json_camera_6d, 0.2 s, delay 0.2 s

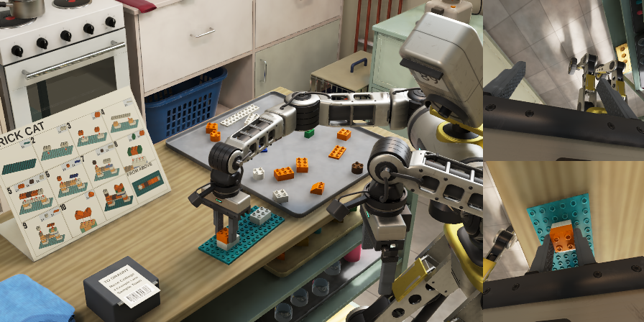R -37 171 1707, -1 85 52, -78 -33 53, 30. L 231 177 1237, 0 85 52, -9 -52 85, 110. Base. Camera 1081, 0 -85 -52
{"right": {"position": [-0.037, 0.171, 1.707], "rotation": [-0.625, 0.403, -0.669, -0.781, -0.330, 0.530], "gripper": 0.030}, "left": {"position": [0.231, 0.177, 1.237], "rotation": [-0.996, 0.044, -0.076, -0.088, -0.521, 0.849], "gripper": 0.110}, "base": [0.000, 0.000, 0.000]}

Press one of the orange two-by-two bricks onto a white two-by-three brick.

{"right": {"position": [-0.037, 0.172, 1.707], "rotation": [-0.625, 0.408, -0.666, -0.781, -0.324, 0.534], "gripper": 0.040}, "left": {"position": [0.230, 0.178, 1.237], "rotation": [-0.996, 0.046, -0.075, -0.088, -0.520, 0.849], "gripper": 0.110}, "base": [0.000, 0.000, 0.000]}
